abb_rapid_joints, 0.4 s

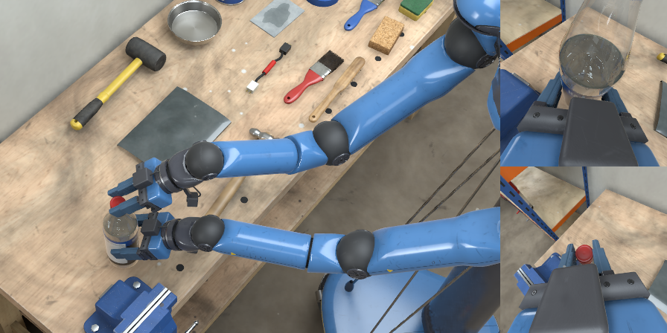R joints -18 47 69 -14 -63 15, 825 -30 1130, 80 3 -59, 4 -100 0, 34. L joints -18 42 45 0 -27 0, 819 -29 971, 82 -27 -50, -31 -95 0, 72. Torso joints 717. Camera 765 841 2655, -13 -52 -84, -99 12 8
T_ROB_R: MoveAbsJ [-17.5,46.8,68.6,-13.7,-63.4,15.3], vmax, fine, tool0;
T_ROB_R: g_MoveTo 33.6;
T_ROB_L: MoveAbsJ [-18.3,42.0,45.2,0.4,-27.4,-0.2], vmax, fine, tool0;
T_ROB_L: g_MoveTo 72.3;
Set_torso [717.0];

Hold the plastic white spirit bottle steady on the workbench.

T_ROB_R: MoveAbsJ [-23.4,54.0,54.3,-36.8,-68.9,45.2], vmax, fine, tool0;
T_ROB_R: g_MoveTo 0.4;
T_ROB_L: MoveAbsJ [-18.3,42.3,45.1,0.2,-27.9,0.1], vmax, fine, tool0;
T_ROB_L: g_MoveTo 66.3;
